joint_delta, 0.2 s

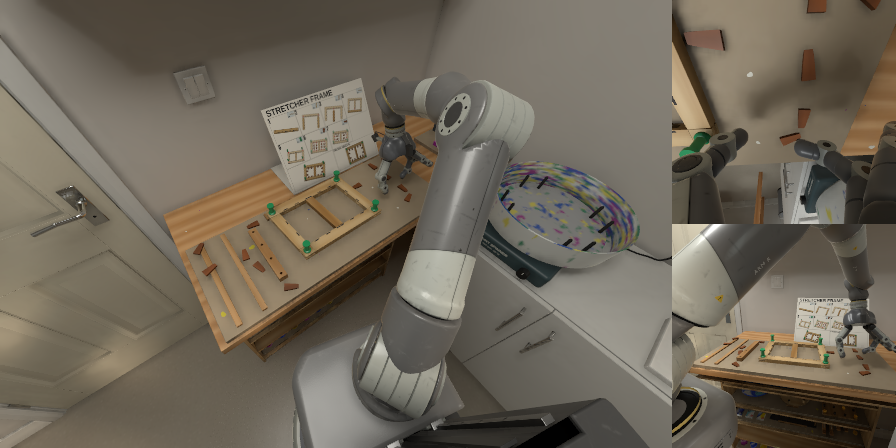R joints 47 42 35 81 -61 88 43, 582 -312 79, -18 -16 -97, 28 -96 11, 60, tips 0 -61 176, 30 124 157, 0 22 160, -30 124 157. Torso joints 707. Camera 11 130 691, 59 -22 -78, -35 -94 0

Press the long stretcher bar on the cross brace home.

R493513492486493505495501t500494501i500496504m500493497r500496504
